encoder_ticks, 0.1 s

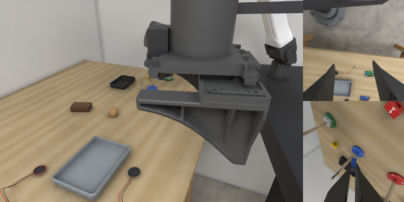R joints 29 31 99 30 132 9, 475 -196 72, 55 -46 -69, -2 82 -57, 10. L joints 1 6 89 87 91 2, 307 299 220, -2 2 -100, -3 100 2, 75. Camera 353 502 366, 20 -85 -49, -98 -22 -2
2376,2396,3170,2393,3552,2149,10,2056,2115,3056,3035,3088,2074,75

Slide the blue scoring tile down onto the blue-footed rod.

2397,2397,3247,2319,3582,2098,0,2056,2115,3056,3035,3088,2074,75
